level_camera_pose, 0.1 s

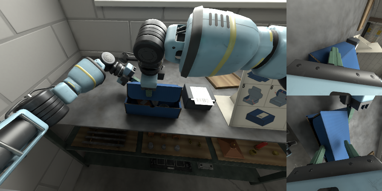R 26 283 344, 4 92 39, 11 -39 91, 63. L -9 381 474, 81 58 -10, 58 -81 -7, 0. Base. Head 6 44. Camera 428, 0 70 71, 100 0 0
R506571336504592539511461591063 L498595369581558490558419493000 B500500500 E500500

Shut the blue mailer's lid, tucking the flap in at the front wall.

R507574337504592540511460591062
